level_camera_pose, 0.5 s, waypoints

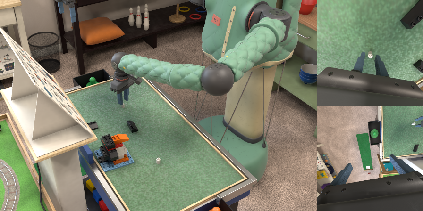R -422 828 1762, 0 100 0, 60 0 -80, 110. L -157 1142 1518, 0 100 0, -62 0 -79, 29. Base. Camera 1198, 0 61 79, 100 -1 0
R395707691500600500560500420110 L461785629500600500438500421029 B500500500

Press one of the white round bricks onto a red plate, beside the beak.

L461789629500600500438500422029
